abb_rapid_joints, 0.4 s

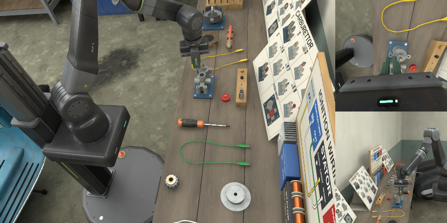R joints -46 41 87 0 52 -56, 454 311 933, 0 0 -100, 98 20 0, 8. Torso joints 480. Base. Camera 635 -521 1732, -25 57 -78, 97 19 -18
MoveAbsJ [-45.7,40.9,87.2,0.1,51.9,-55.8], vmax, fine, tool0;
g_MoveTo 7.9;
Set_torso [480.0];
Set_base [0.0,0.0,0.0];

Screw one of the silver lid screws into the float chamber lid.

MoveAbsJ [-45.8,41.6,87.4,0.1,51.1,-55.7], vmax, fine, tool0;
g_MoveTo 0.0;
Set_base [0.0,0.1,0.0];
